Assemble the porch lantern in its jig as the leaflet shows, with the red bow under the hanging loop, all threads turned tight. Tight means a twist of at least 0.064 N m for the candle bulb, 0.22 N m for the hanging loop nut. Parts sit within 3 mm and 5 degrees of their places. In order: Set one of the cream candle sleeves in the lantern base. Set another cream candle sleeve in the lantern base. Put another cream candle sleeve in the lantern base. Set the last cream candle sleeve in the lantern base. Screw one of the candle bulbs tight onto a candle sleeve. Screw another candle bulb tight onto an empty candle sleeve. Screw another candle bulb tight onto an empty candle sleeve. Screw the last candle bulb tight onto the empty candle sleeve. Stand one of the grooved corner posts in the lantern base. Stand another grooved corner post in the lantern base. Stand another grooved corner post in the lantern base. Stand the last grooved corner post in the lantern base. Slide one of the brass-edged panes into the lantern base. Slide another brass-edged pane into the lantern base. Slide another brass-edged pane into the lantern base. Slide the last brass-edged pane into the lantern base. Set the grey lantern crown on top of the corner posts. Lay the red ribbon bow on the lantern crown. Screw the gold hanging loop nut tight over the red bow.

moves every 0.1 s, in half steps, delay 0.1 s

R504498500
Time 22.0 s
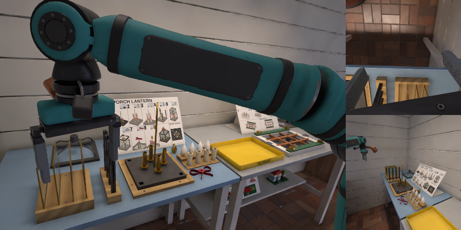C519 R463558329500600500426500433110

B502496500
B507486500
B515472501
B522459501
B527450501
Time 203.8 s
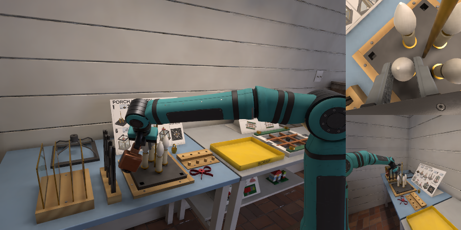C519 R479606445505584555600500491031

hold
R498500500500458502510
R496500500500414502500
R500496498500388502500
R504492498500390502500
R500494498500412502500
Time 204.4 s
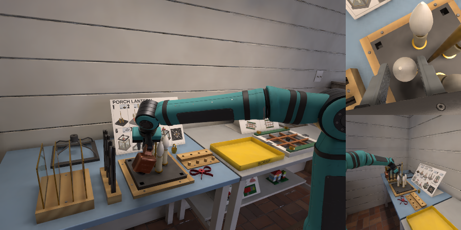C519 R478606445484584552596500529041

R500496500500448502500
R502496500500494502486
R504498500500542502500
R504498500500576500500
R504498500500604500500
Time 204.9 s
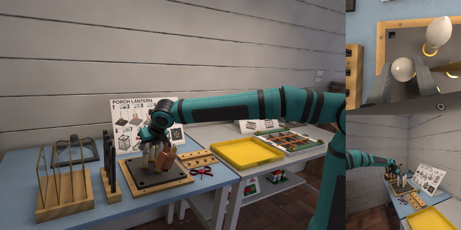C519 R478606445468583545582501557031

R506500500500616502500
R504500500500592502495
R502500500500548502510
R500500500498482504500
R498500500498424504500
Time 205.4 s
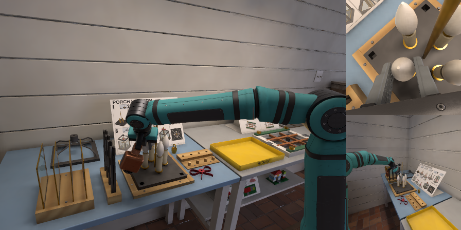C519 R479606445505583555600499492038

R500494498498394502500
R500494498500390502500
R498496498500406502500
R500496500500440502500
R502496500500482502486
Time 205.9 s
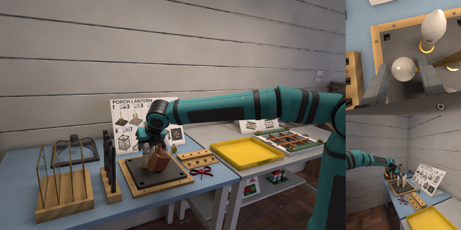C519 R478606445470584546584500554041

R504496500500532500500
R504498500500570500500
R506498500500600500500
R506498500500618502495
R504498500500600502500
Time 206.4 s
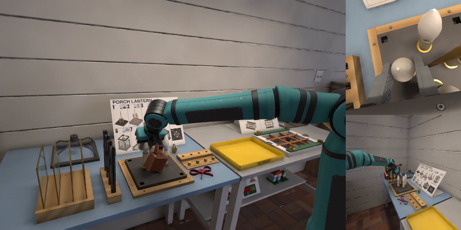C519 R478606445481584551594500535031

R502498500500560504510
R500498498500500502500
R500498498498448502500
R502496498498412500500
R502494498498402502500
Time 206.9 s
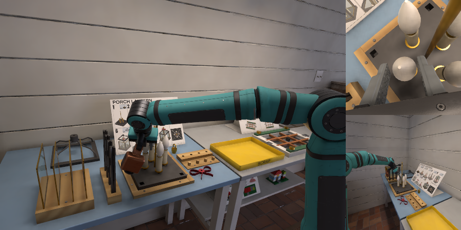C519 R478607445498583555600500503041

R500496500500420502500
R500496500502454502486
R500498500500504502500
R504498500500550500500
R504498500500584500500
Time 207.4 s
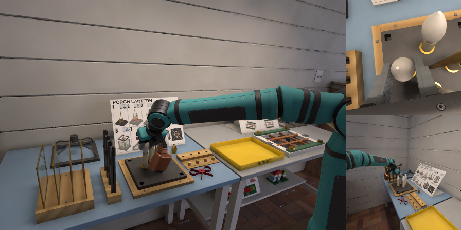C519 R478606445472583548587501549031

R506498500500602500500
R504498500500586502494
R504498498500552502510
R502498498498498502509
R500498498498448502500
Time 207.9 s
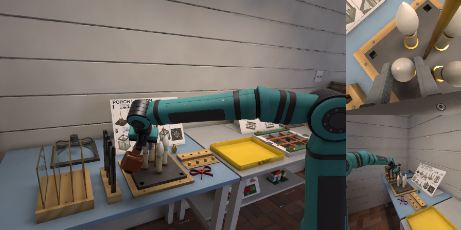C519 R478606445504583556600500493041

R502496500498414500500
R500494498500400502500
R500496500500420502500
R500496500500454502486
R502498500500504500500
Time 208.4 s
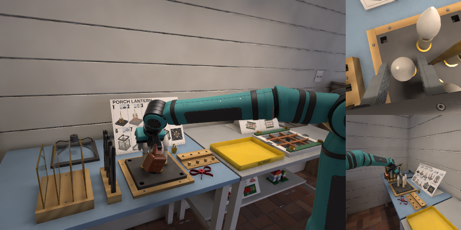C519 R478606445475583549589501545041

R502498500500550500500
R504498500500584500500
R504498500500602502495
R504498500500586502504
R504498500500554502500
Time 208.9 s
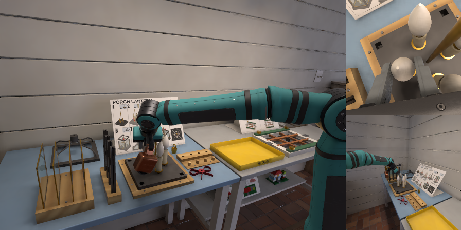C519 R478606445492583555599500514032

hold
R502498498
hold
R502498498500502500511
hold
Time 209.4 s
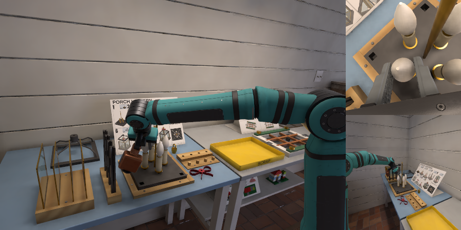C519 R478606445504583555600501491031

hold
hold
hold
R502488494500492502500
R501476486500482500500
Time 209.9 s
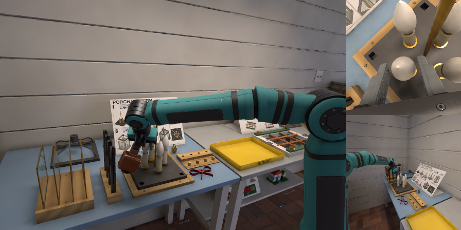C519 R478606445505583555600501491042

R500456472498464500500
R497438462498450500491
R482426449490448501500
R462420439478454498500
R439420432465466490500
